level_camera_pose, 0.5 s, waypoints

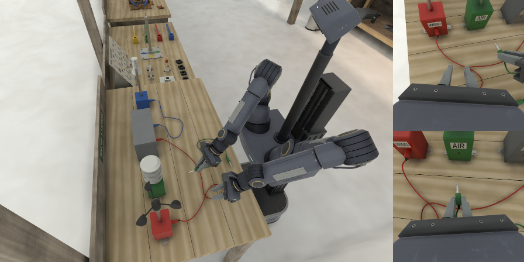R 39 926 557, -54 80 -25, -41 0 91, 14. L 105 882 403, -62 78 3, 4 0 100, 29. Base. Camera 1010, 2 76 65, 100 -3 0
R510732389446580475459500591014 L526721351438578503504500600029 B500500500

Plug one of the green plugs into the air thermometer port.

R487740379442580484474500597000
